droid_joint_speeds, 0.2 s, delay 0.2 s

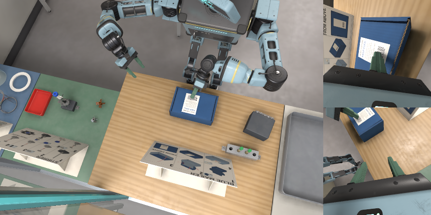R joints 103 76 -55 110 -64 80 -35, 469 -314 187, 20 58 -79, 94 -33 0, 60. L joints 123 21 -93 120 -126 81 10, 495 -5 94, 60 -20 -77, -79 -1 -61, 0. Torso joints 395. Base. Camera 1000 63 1337, -30 -16 -94, -29 95 -7

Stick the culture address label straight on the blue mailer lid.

[0.00, 0.00, 0.00, 0.00, 0.00, 0.00, 0.00, 0.45, 0.02, 0.01, 0.02, 0.02, 0.02, 0.02, 0.00, 0.64, 0.000, 0.000, 0.000, 0.00]
